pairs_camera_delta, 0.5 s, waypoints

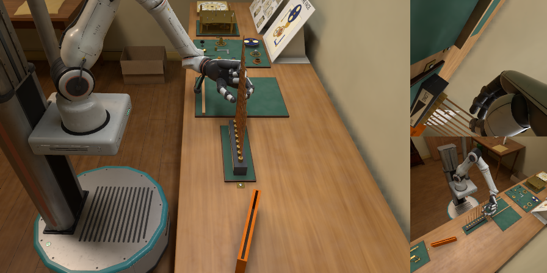R 107 -128 1046, 9 64 -76, 100 -4 9, 6, tips 21 53 176, 34 80 178, 9 81 178, -14 61 79, -31 60 72. Base. Camera 743, 1 -74 -67

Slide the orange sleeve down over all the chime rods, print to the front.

position x=+23 y=-38 z=-6 rotation rx=+6.0 ry=+6.4 rz=+3.8 grip=+35 thumb thumb_x=+0 thumb_y=-20 thumb_z=+0 index index_x=+0 index_y=+18 index_z=+0 middle middle_x=+0 middle_y=+19 middle_z=+0 ring ring_x=+0 ring_y=-4 ring_z=+11 little little_x=+1 little_y=-4 little_z=+8 | base forward=+0 left=+0 turn_left=+0.0
